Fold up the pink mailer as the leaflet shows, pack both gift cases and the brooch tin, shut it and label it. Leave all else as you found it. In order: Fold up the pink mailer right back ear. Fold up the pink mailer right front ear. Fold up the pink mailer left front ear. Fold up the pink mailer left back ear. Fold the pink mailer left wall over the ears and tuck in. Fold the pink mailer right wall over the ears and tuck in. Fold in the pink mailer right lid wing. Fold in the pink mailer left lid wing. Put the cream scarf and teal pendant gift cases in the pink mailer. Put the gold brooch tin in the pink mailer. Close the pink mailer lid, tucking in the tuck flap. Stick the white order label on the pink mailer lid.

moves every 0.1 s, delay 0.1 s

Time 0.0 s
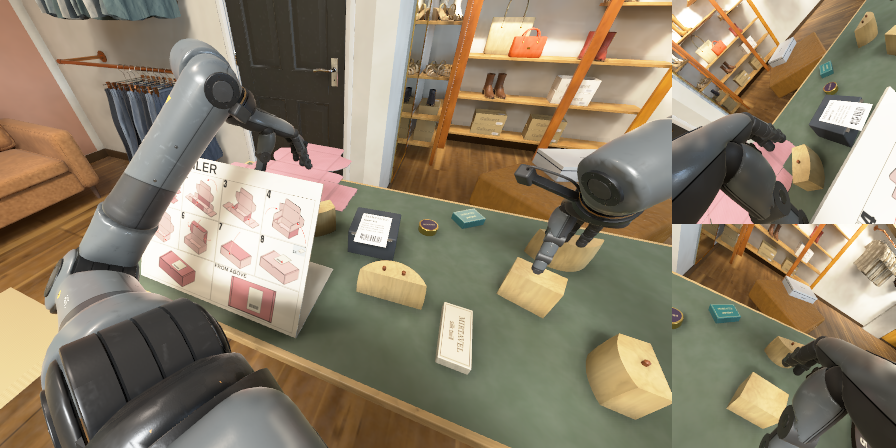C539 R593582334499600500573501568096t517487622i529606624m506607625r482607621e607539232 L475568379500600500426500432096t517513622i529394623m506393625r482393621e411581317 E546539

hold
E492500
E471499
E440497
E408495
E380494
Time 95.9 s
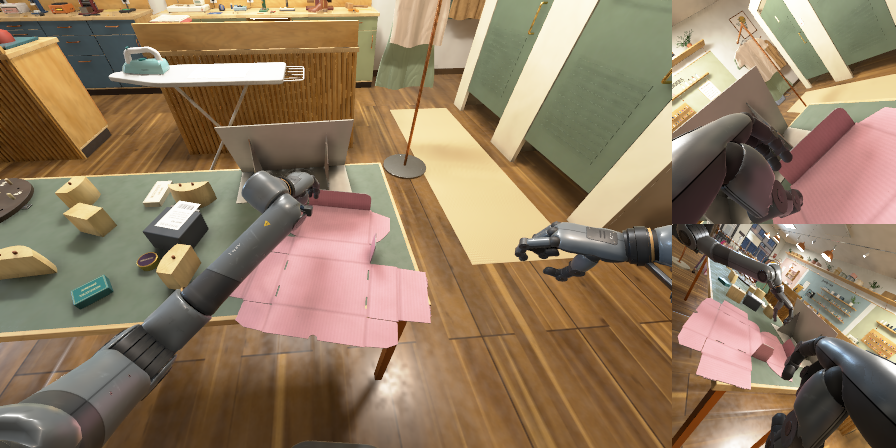C546 R602612331471594519422466552025t517518608i527575609m506544575r487540567e626573225 L485625392513595529462532413034t517478623i526428625m506428625r485427621e422610285 E503546

hold
hold
hold
hold
L499499500
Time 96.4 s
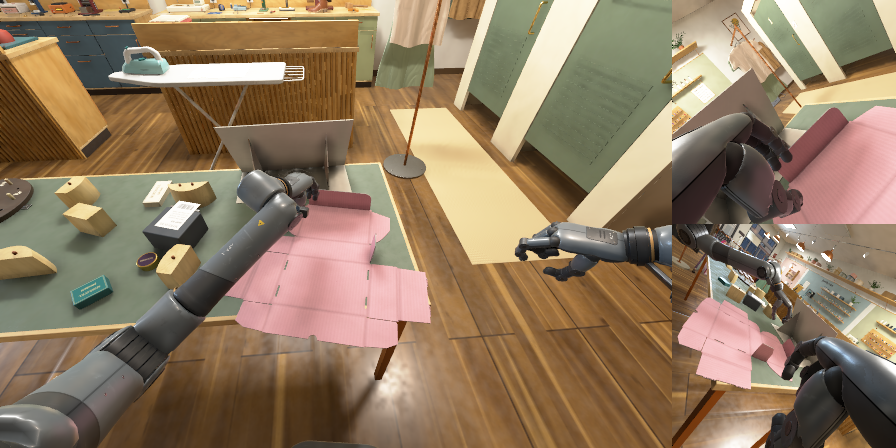C546 R602613331471594519422466552025t517518608i527575609m506544575r487540567e626573225 L484625392512595528461531413034t517478623i526428625m506428625r485428621e422610285 E503546

hold
hold
hold
L499500500t500501500i500498500
Lt499513502i502484500m500491501r500497500
Lt499530500i503468496m500475499r499486501
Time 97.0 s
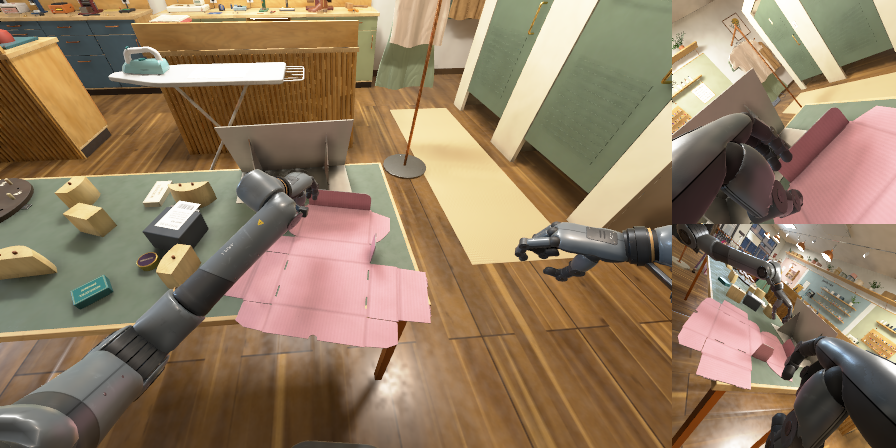C546 R602613331471594519422466552025t517518608i527575609m506544575r487540567e626573225 L484624392512595528461531413041t516482624i526423625m506426625r485427621e422609285 E503546

Lt500549488i505454487m500457492r497466496
Lt501542483i504460483m500454484r496455489
Lt501527484r496462485
Li501489492r498478489
Lt500505496m500493496r499489493
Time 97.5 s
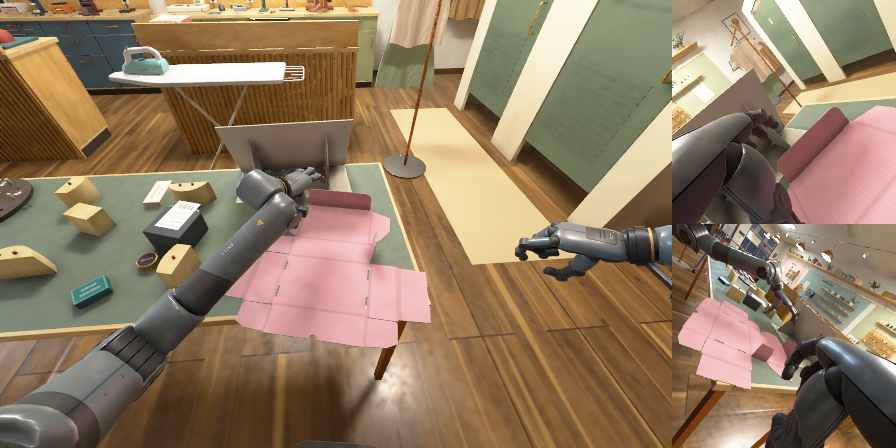C546 R602613331471594519422466552025t517518608i527575609m506544575r487540567e626573225 L484625392512595528461531413096t517535608i532372608m506372610r480375608e422609285 E503546

Lm500496497r499494496
Lm500498498
Le509506498
Le516510496
L494499498t500497501i499505504m500504504r501505504e511509493
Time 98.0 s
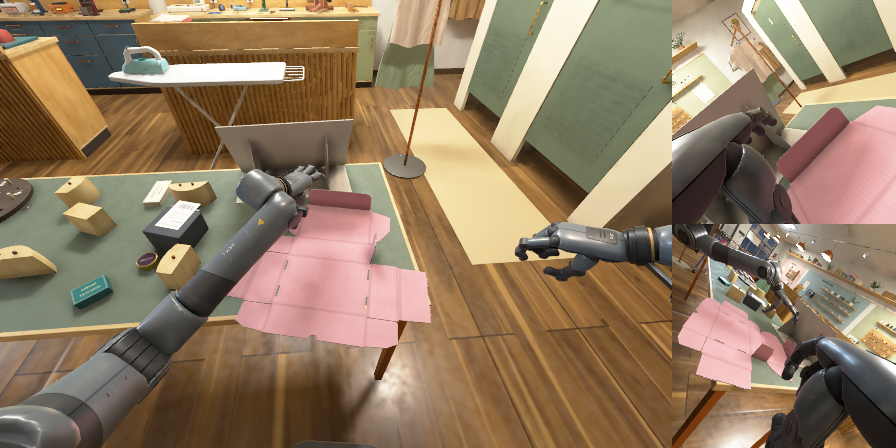C546 R602612331471594519422466552025t517518608i527575609m506544575r487540567e626573224 L484624392512595529461531413096t517536608i532370606m506369607r480369604e425612284 E503546

L474495492t500494505i499510508m500509508r501510508e492505488
L455491487t500489509i499512510m500512510r501513510
L447489485t500488508i499512509m500513509r501512509
L447489484t500489506i499512508m500513508r501512508
L449489485t500492504i499513508m500513507r501512506
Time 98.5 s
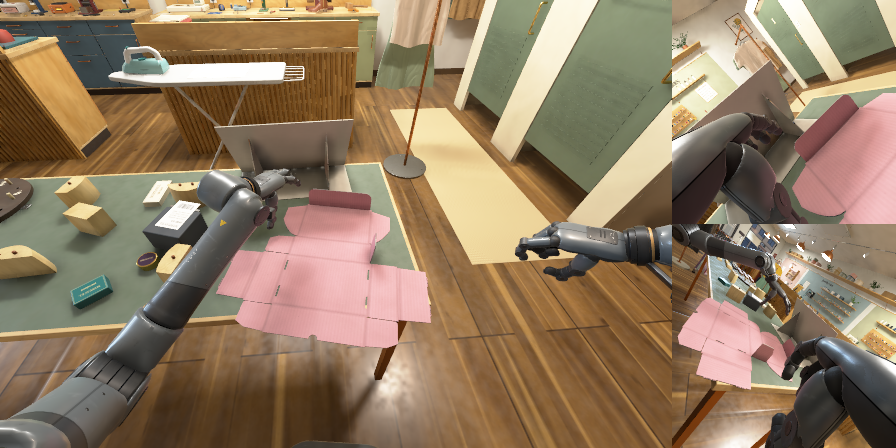C546 R602612331471594519422466552025t517518608i527575609m506544575r487540567e626573225 L462620386512595529461531413096t517523617i530386619m506386620r481386617e414612274 E503546

L449489486i499513506m500512504r501513504
L448490487t500497501i499512503m500512502r501512502
L447492490499500499500t500497501i499509501m500511500r501511500
L446496496499498498500t500495502i499509500m500512500r501512500
L446500503500496497500t500491503i499511500m500512500r501512500
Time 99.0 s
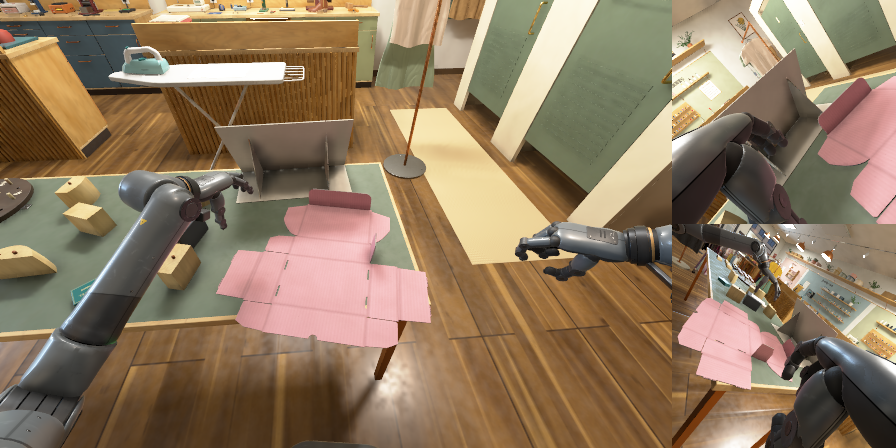C546 R602612331471594519422466552025t517518608i527575609m506544575r487540567e626573225 L433616381513595528463531413093t517515621i528405625m506405624r483406621e399607265 E503546

L447502507500495497500t500490503i499505500m500505500r500505500
L446502509500494497500t500492502i500505500m500505500r500504500
L446503510500494497500t500491501i500503500
L446503510500495497500t500488500
L447503510500495497500t500493500i500501500
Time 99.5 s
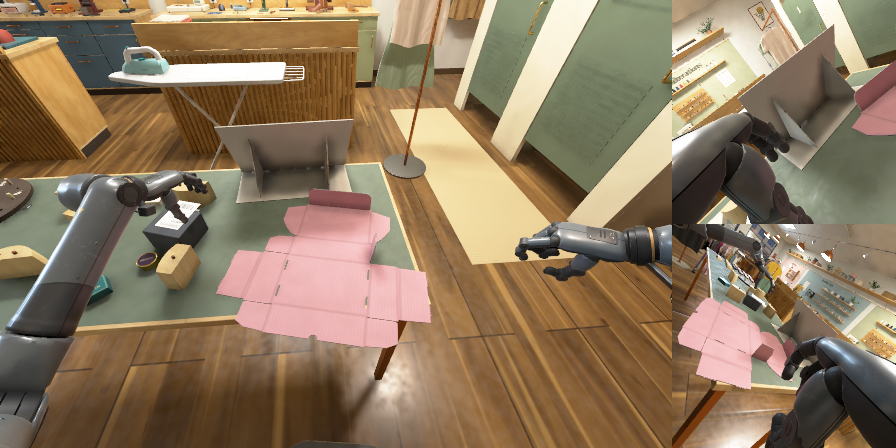C546 R602612331471594519422466552025t517518608i527575609m506544575r487540567e626573225 L404617387517594529473533409069t517499624i527413625m506414624r484414621e394601265 E503546

L447503509500495497500t500494501i500506500m500503500
L447504509500495497500t500499500i500501500m500500501
L447504509500494497500t500497500i500501500m500501500
L447504509500494496500t500489500i500505500m500503500
L450508509500495497500t499500500i500498500m500499500
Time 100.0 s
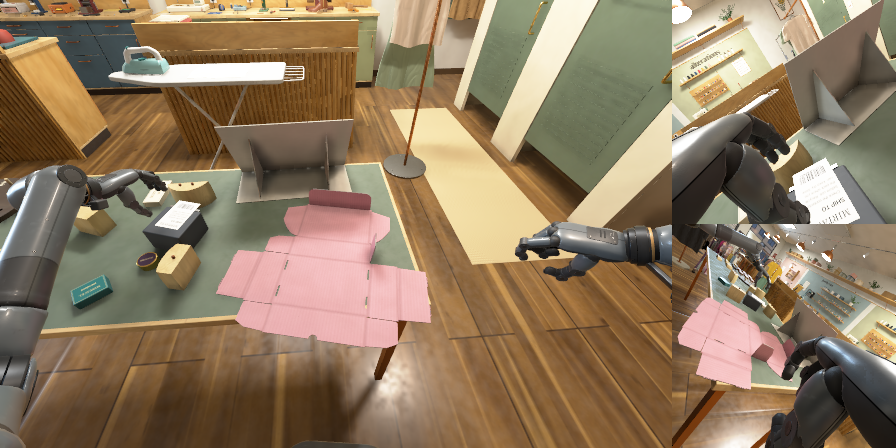C546 R602612331471594519422466552025t517518608i527575609m506544575r487540567e626573225 L374619392520593531485534407058t517491624i527417625m506416625r484414621e392593274 E503546

L458522508500496498500t500501499m500498500
L470537506500497499500t500504499
L485547503
L497549501500499500500
L504545499
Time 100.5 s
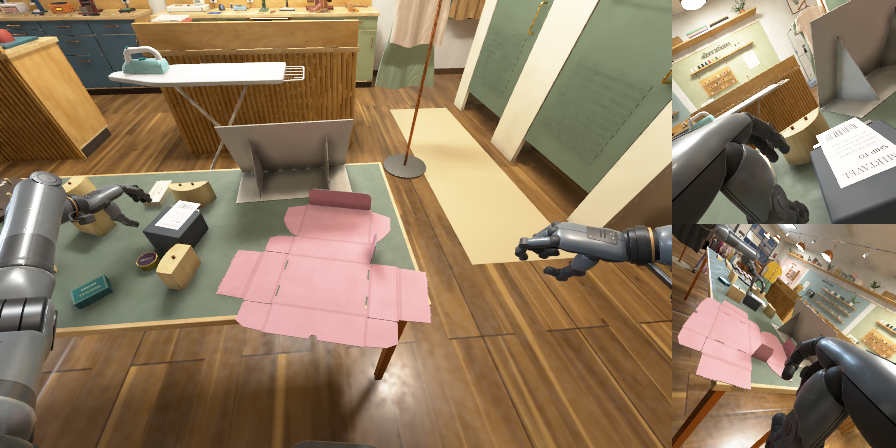C546 R602612331471594519422466552025t517518608i527575609m506544575r487540567e626573224 L361638395522592532490535407062t517493623i527414625m506414625r484414621e397585289 E503546

L507534498e507494511
L509518498499498501500e498516486
L511505496499497501500e493531468
L517500496499495500500e494532462
L519499496500492500500
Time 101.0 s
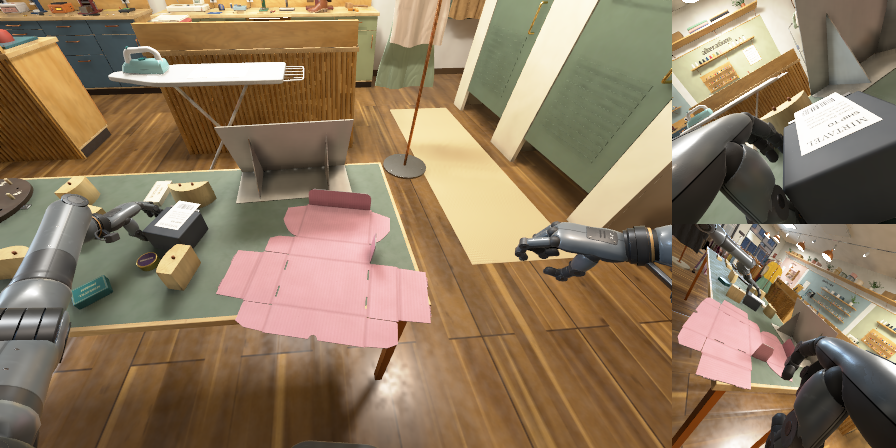C546 R602612331471594519422466552025t517518608i527575609m506544575r487540567e626573225 L366648394519593532494534406061t513492623i527414625m506414625r484414621e397593281 E503546

L524500497500490500500
L529500498500490499500t507502501
R504501498 L534500500500490499500t509502501
R505502498 L535499502500490500500t510502501m500499500r500499500
R505502499500501500500 L523485504501493500500t511507501i501492500m500494500r499494500
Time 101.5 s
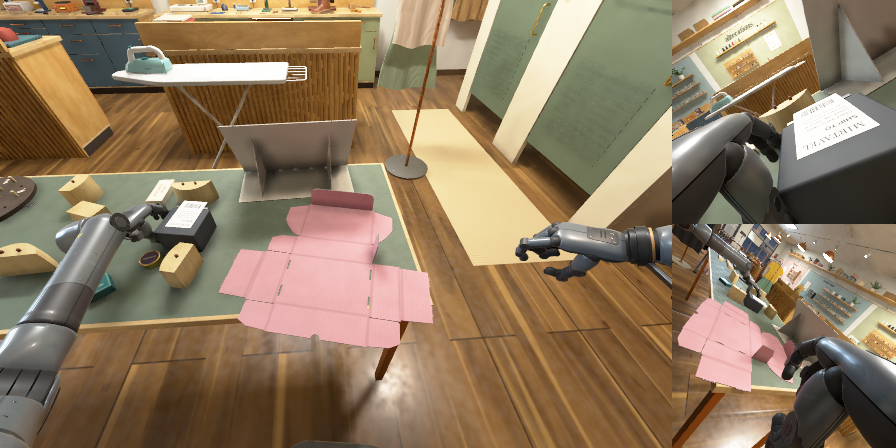C546 R602612330472594519422466552025t517518608i527575609m506544575r487540567e627573225 L377648392514593535511534406063t510494623i527415625m506414625r484414621e398603268 E503546

L505467505t512514501i501485500m500488500r499488500
L494453503t512515500i502478498m500484500r499485500
R500500501 L495449498t511521494i502480495m500483498r498483499
R498499501500499500500 L504458485496501502500t509523489i502486494m500484495r498484496
R499500501 L515472472493504504500t504519490i501491495m500487494r499489495
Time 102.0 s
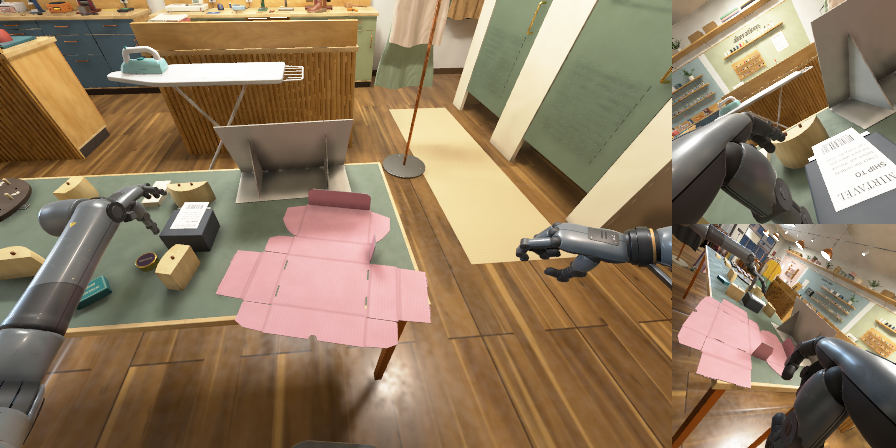C546 R602612330472594519422466552025t517518608i527575609m506544575r487540567e626573224 L377627390512593534511533406096t524521618i530388621m506391623r482391620e392600264 E503546

R499500501 L521485465491507505500t494505497m500492496r499492495
L524491462490508505500t492497501
L526494462490509505500t494495502
R500500500 L527495462490509505500
L528494462490509506500t499499500
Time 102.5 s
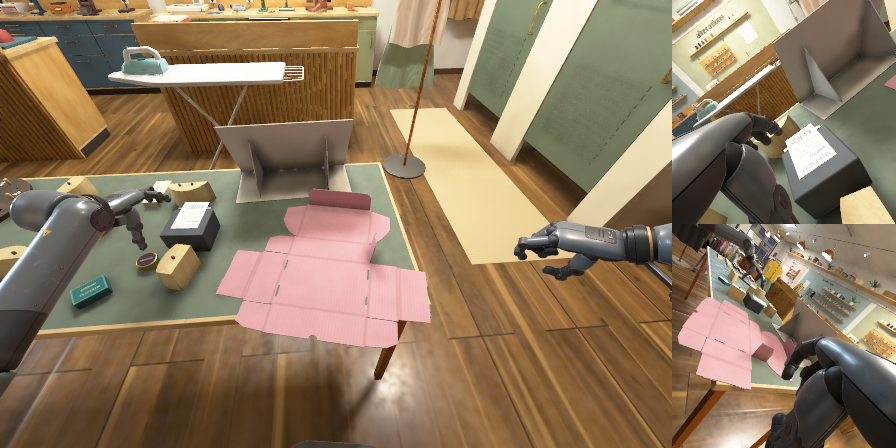C546 R601612331472594519422466552025t517518608i527575609m506544575r487540567e626573225 L390622369506598517494517402096t517524616i530384618m506383619r481383615e386597249 E503546

L528494463490509506500
R501500499 L519496477493507503500
L508499491496503501500
hold
L499500501
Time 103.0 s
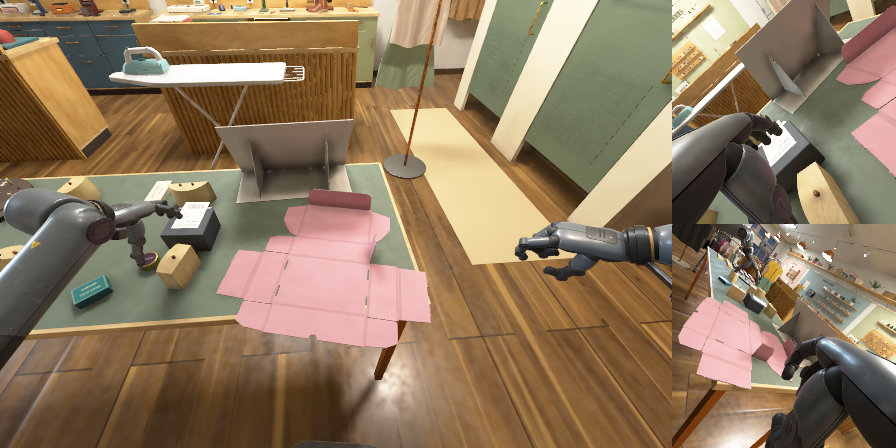C546 R601612331472594519422466552025t517518608i527575609m506544575r487540567e626573225 L398621358501600507485507401096t517522617i530384618m506383619r481383615e383594244 E503546

hold
hold
L500499500
hold
R500500500
hold
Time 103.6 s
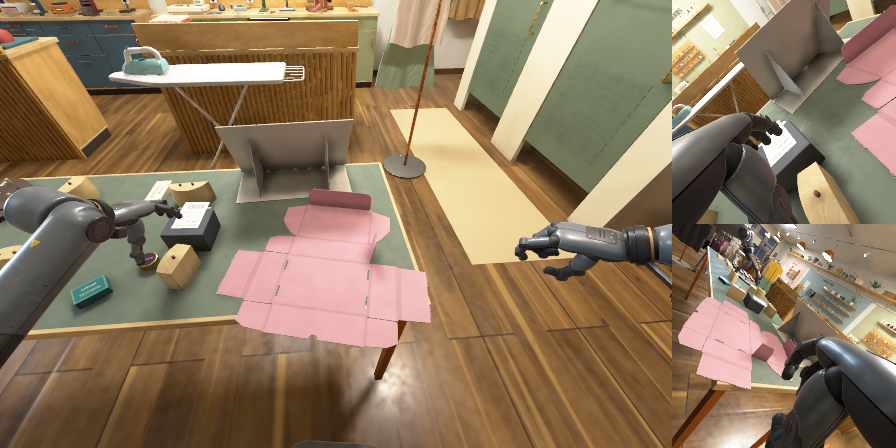C546 R602612331472594519422466552025t517518608i527575609m506544575r487540567e626573224 L398621358501600506484507401096t517522617i530384618m506383619r481383615e383594244 E503546

hold
L501515499t500495503i499507504m500504503r500504503
L500529499m500505503r500505503
L499533498t500496502m500505503r501505503
L500530498t500500499r500504502
L500526499
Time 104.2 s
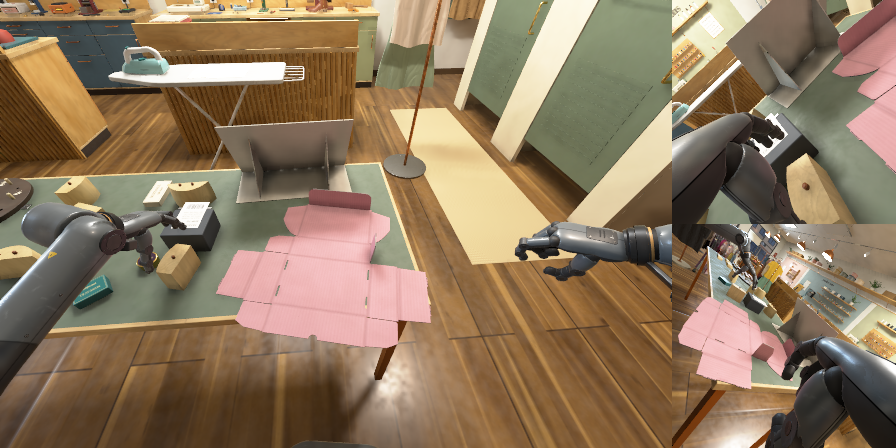C546 R602612331472594519422466552025t517518608i527575609m506544575r487540567e626573224 L398632357501600507484507401096t517518619i529390622m506388622r482388618e386598242 E503546

L500521500t500499501
L500518500t500499501i500502501m500501500
L500517500t500494502i500504501m500502500
L500511500t500499500i500501500m500501500
Li500498499
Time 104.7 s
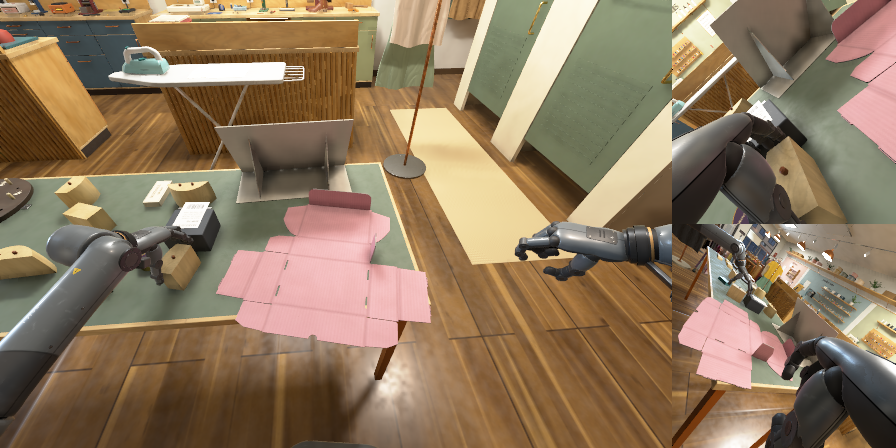C546 R602612331472594519422466552025t517518608i527575609m506544575r487540567e626573224 L398643357501600506484507401096t517515620i529394623m506390622r482390619e388600241 E503546

Lt500502500m500499500
Lt500500501i500500501m500501501r500502501
Lt500494503i499506503m500507502r501507502
Lt500488504i499512503m500511502r501511502
Lt500491502i499512502m500510501r501510501
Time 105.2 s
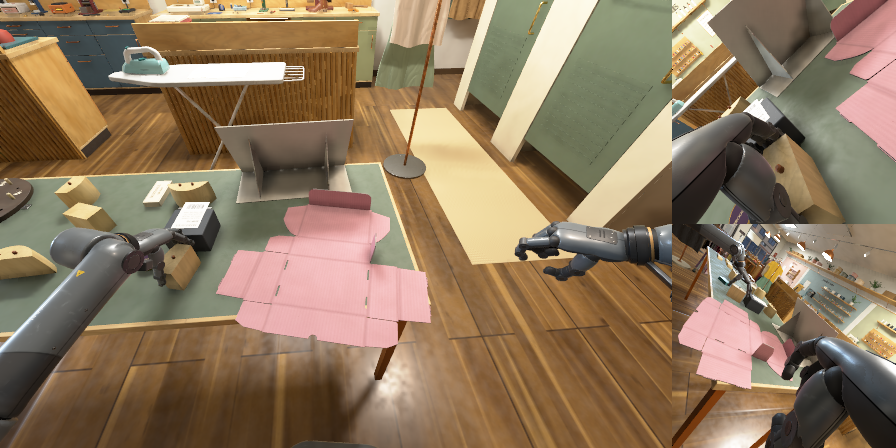C546 R602612331472594519422466552025t517518608i527575609m506544575r487540567e626573225 L398643357501600507484507401096t517513622i529396624m506397624r482397621e388600241 E503546

Lt500502499i500497499
Lm500505500r500504500
Lt500498501i499507501m500501500r500505500
Lt500484504i499517503m500504501
Lt500472504i498521502m500507500
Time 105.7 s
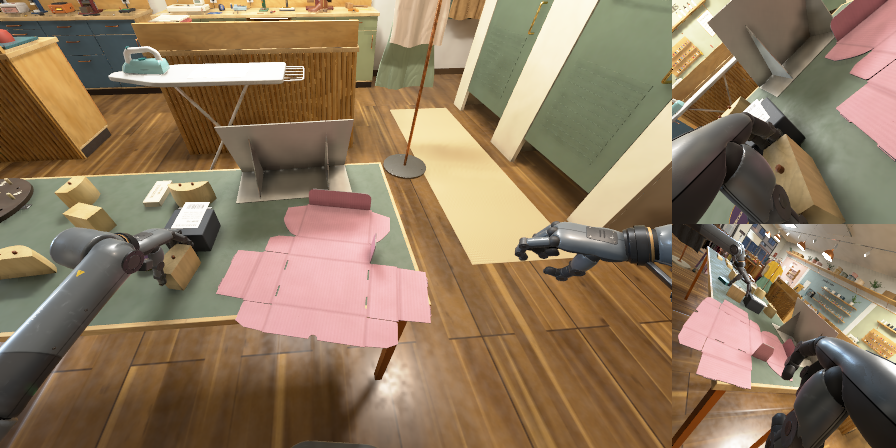C546 R602612331472594519422466552025t517518608i527575609m506544575r487540567e626573225 L398643357501600507484507401094t517512622i528402625m506402625r483406621e388600241 E503546

Lt501471504i499516502m500509500
Lt501475503m500510500
Lt502480503i499515502
Lt502482503i499514502m500509500
Lt502484503
Lt501484503i499513502
L500497500t501481503i499514502
L500482500t501477503i499516502m500510500
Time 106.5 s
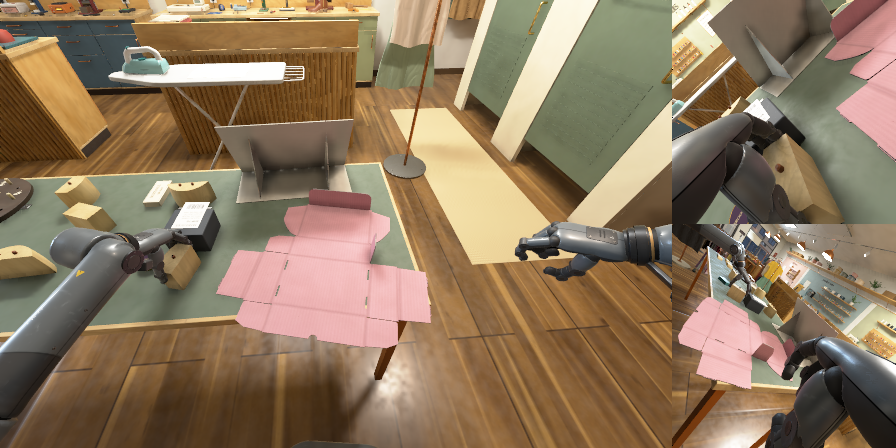C546 R602612331472594519422466552025t517518608i527575609m506544575r487540567e626573225 L398643357501600507484507401090t516509623i528402625m506403625r483407621e388600241 E503546

L500464500t501476503
L502456500i499517502
L504457503500501500500t502477503
L514466513500505500500
L525478524500510500500
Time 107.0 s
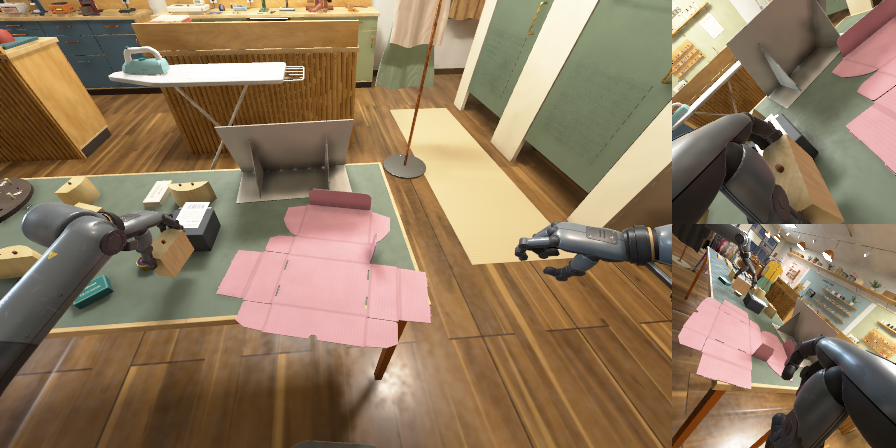C546 R602612331472594519422466552025t517518608i527575609m506544575r487540567e626573225 L399624359501600507483507402089t516508623i528402625m506403625r483407621e384594246 E503546

L532488532500513500500
L536495536500515500500
L537498537500515499500
L537500538501515499500
L534504539501514499500
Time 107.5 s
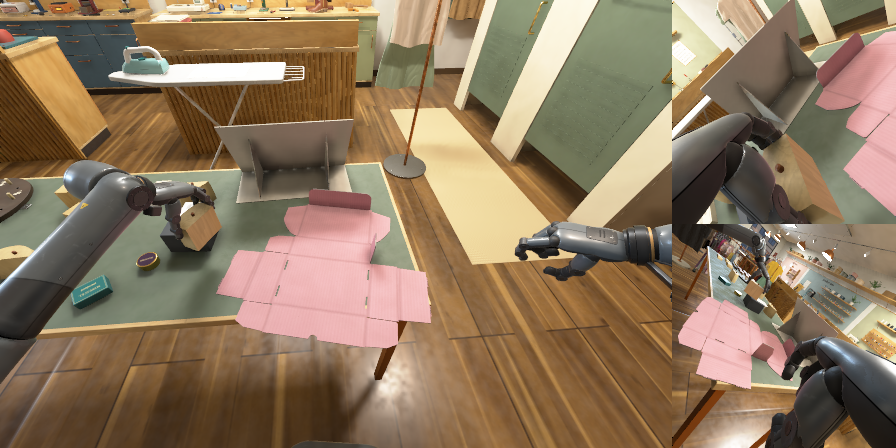C546 R602612331472594519422466552025t517518608i527575609m506544575r487540567e626573224 L418620376503600505458506409089t516508623i528402625m506403625r483407621e389592269 E503546

L531507541501514500500
L529509543501514500500t502478503i499516502
L527513541500513500500
L521521531500509499500
L513529518501505499500
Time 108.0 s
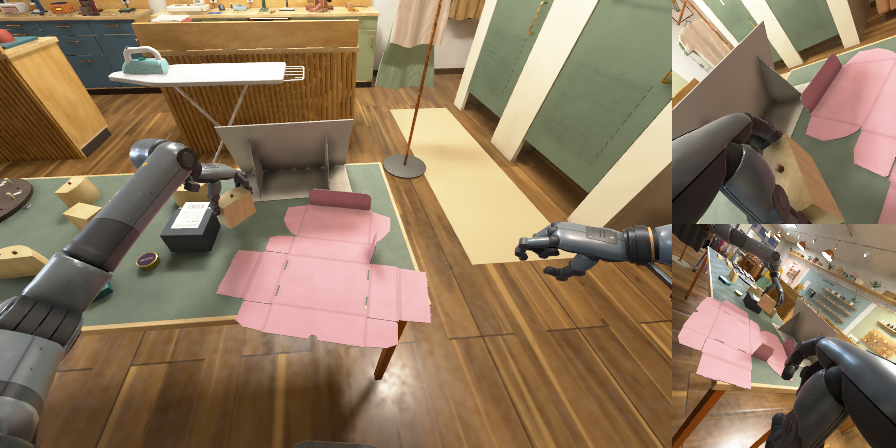C546 R602612330472594519422466552025t517518608i527575609m506544575r487540567e626573224 L434625398504600504437506423089t517508623i528402625m506403625r483407621e404589292 E503546

L506534507
L501532501
L499520499
L500507500
hold
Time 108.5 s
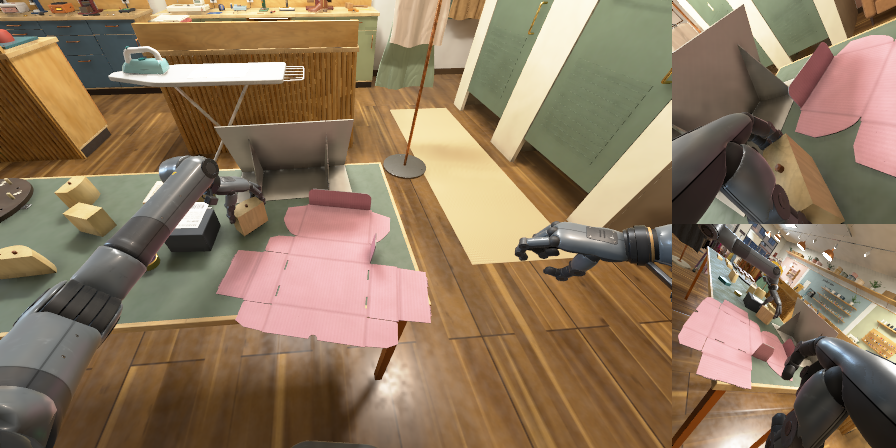C546 R602612330472594519422466552025t517518608i527575609m506544575r487540567e626573224 L436639401505600505435507425089t517508623i528402625m506403625r483407621e409592294 E503546

hold
L500503499
L499508499
L500510500
L500509500
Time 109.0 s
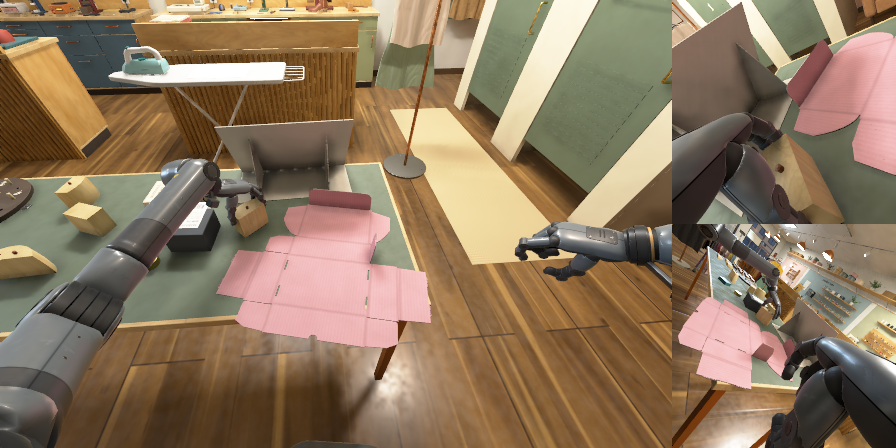C546 R602612331472594519422466552025t517518608i527575609m506544575r487540567e626573224 L436641401505600505435507425089t517508623i528402625m506403625r483407621e409593294 E503546

hold
L500502499t501484503i500512502m499508500
Lt500495501i500504501m500503500
L499502500t500501500i500499500m500499500r500499500
Li500499500m500499500r500498500
Lt500501500i500499500m500498500r500497500
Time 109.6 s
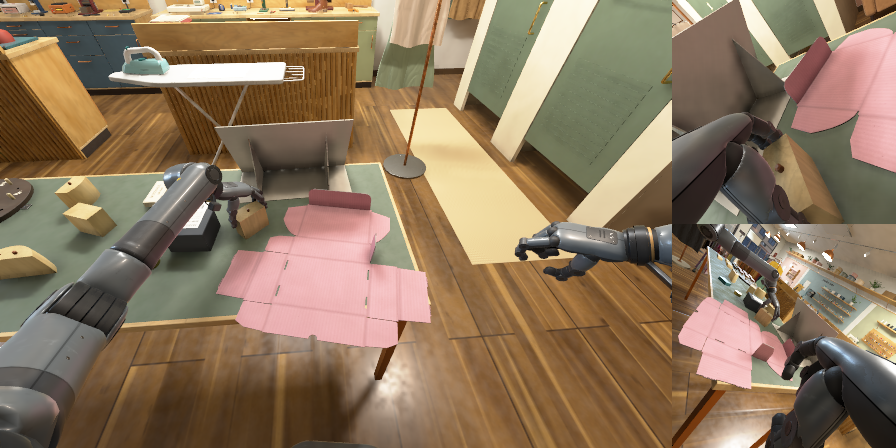C546 R601612331472594519422466552025t517518608i527575609m506544575r487540567e626573225 L436643401505600505435507425095t517511622i529399624m506401625r483405621e410593294 E503546

Lt500501500i500499500m500498500r500497500
Lt500503500i500500501m500494500r499493500
Lt500504499i501494499m500492500r499491500
Lt501502499i501494498r499492499
Lm500497499r499494499
Lt501498501
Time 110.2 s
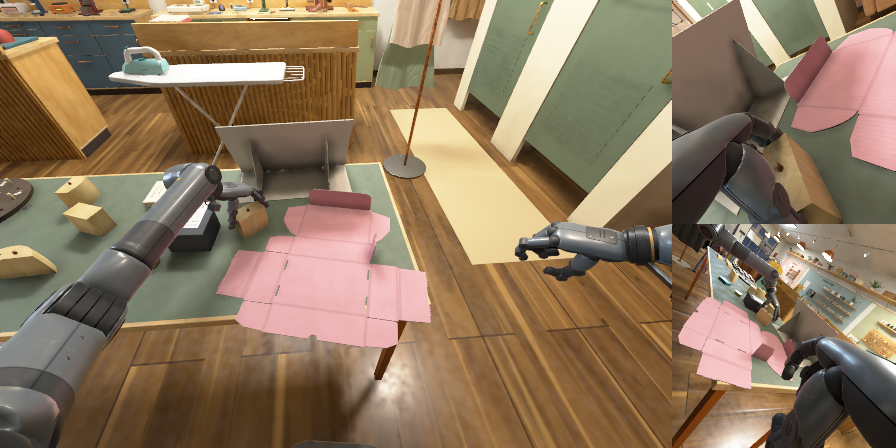C546 R601612331472594519422466552025t517518608i527575609m506544575r487540567e626573225 L436643401505600505435507425096t516518620i529392623m506393625r482395621e410593294 E503546

Lt501496502
Lt500504498i500506502m500503501r500504501
Lt500497501i499511504m500506501r501506501
Lt499497501
L500499500t500492503i500505502
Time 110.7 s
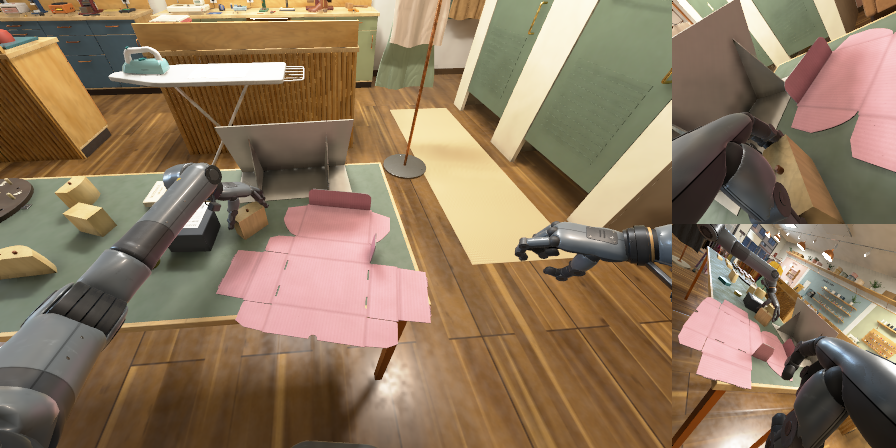C546 R601612331472594519422466552025t517518608i527575609m506544575r487540567e626573225 L436643401505600505435507425096t517518620i529398625m506396625r482397621e410593294 E503546

L500490500t500489504i500507502m500503501
L500478500t500496501i500504501m500501500
L500472500t501491501i500509500m500508499r500506500
L502473497500501501500t501493501i499509499m500509499r501510500
L514480485499505501500t501491502i499508499m500508500
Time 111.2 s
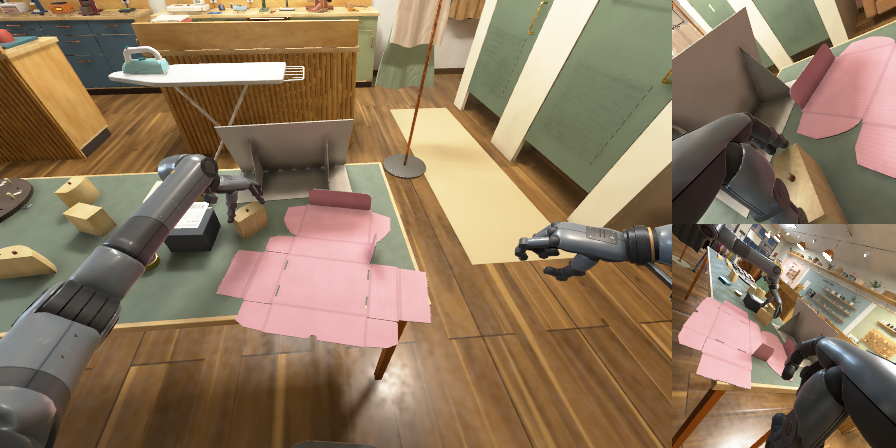C546 R602612331472594519422466552025t517518608i527575609m506544575r487540567e626573225 L437634401505600505435507425088t517510622i528408627m506404625r483402621e407591294 E503546

R498501500500499501500 L526487473499510501500t500517493i501493498m500501500r500500499
R488508497501495502500 L532491466499512501500t500517493i500497499m500501500r500501500
R477515495501491503500e498509504 L534491465498512500500t500508497
R472518494501489504500e497512507 L535495465498512500500t500492503
R472518494501489504500e496514508 L535501467498512501500t500488505r500501500
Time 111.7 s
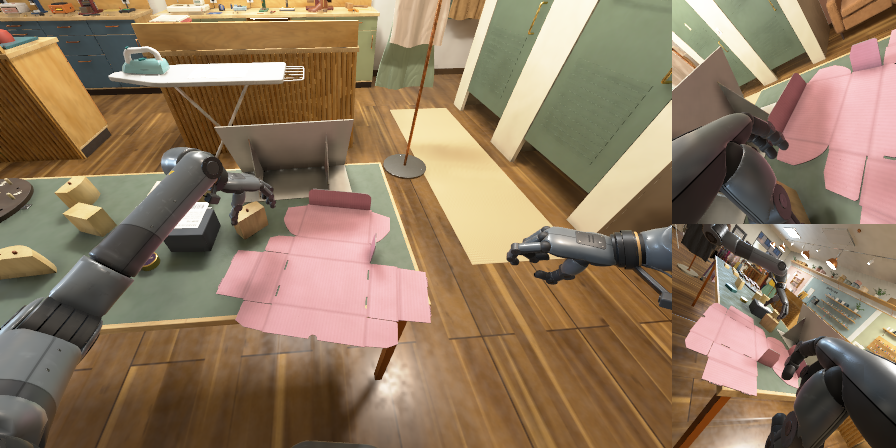C546 R594617329467593517418463544025t517518608i527575609m506544575r487540567e625577227 L451627385504600503422505438094t517518619i528409625m506408624r483408621e402594287 E503546

R471519494501489504500e496514508 L535509468498513501500t500489504
R471518495501489504500 L536514469498513500500t500491502
R473517495501489504500 L535515471498513500500t500492501
R484511496501493502500 L521510482498508500500
R495504498 Lt500496500
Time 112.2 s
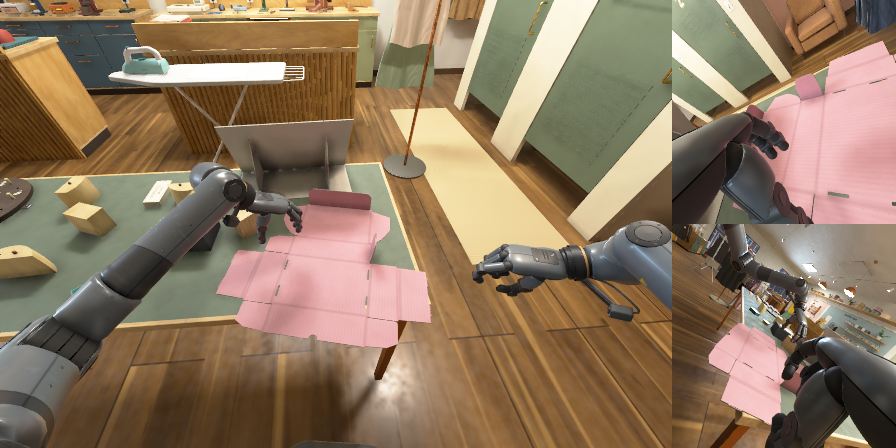C546 R579626326457590511414456526025t517518608i527575609m506544575r487540567e623584231 L470633368503600499409502458077t517502624i528409625m506408624r483408621e403598283 E503546

hold
L500500499500500500500t500501500
R496502499500498500500 L505502495500502500500t500499500i500501500m500501500
R490506498500496501500 L512505489500504501500t500491501i500505501m500503500
R483511497501494502500 L520511482499508501500t500484501i499508501m500505500
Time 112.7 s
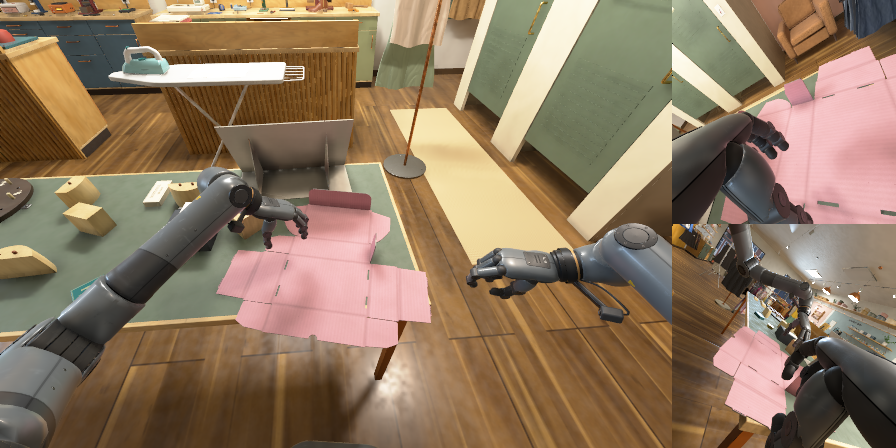C546 R577627326457590510413456523025t517518608i527575609m506544575r487540567e622585232 L472634366502600498408502460074t517500624i528409625m506409624r483408621e404599283 E503546

R476516495501491503500 L528518476498512501500t500500499i500498500m500499500
R472518494501489504500 L524530480499509500500
R471519494501488504500 L513541489500504500500
R471519494501488504500 L504540495
R471518495501489504500 L501530499
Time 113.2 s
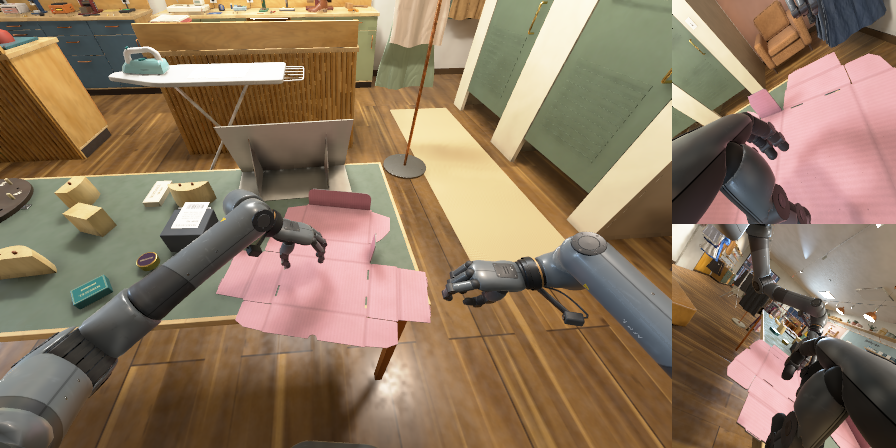C546 R563636323450586503414450506025t517518608i527575609m506544575r487540567e617594239 L482649356501600497404500473072t517497623i528409625m506409624r483408621e408605280 E503546

R480512496501493502500 L500518500
R492505498500497501500
hold
hold
Lt500500501m500498502
